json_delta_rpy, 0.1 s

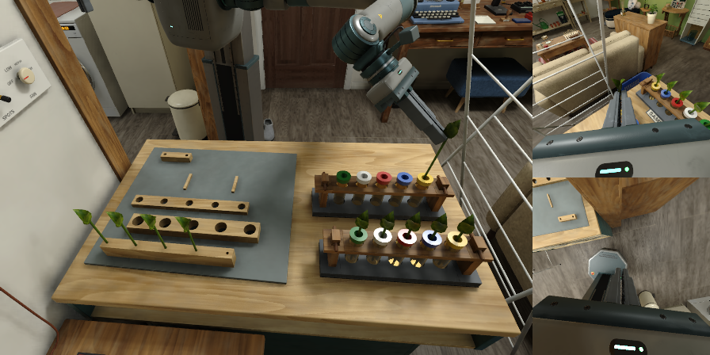R 373 -141 1259, 0 0 -100, 0 -100 0, 4. L 419 839 1104, 15 79 -59, 99 -17 2, 4. Base. Camera 998 744 1485, -62 -33 -71, -43 90 -5

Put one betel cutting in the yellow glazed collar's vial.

{"right": {"grip": 0.05}, "left": {"position": {"x": 0.3, "y": 0.3, "z": -12.9}, "grip": 0.05}}
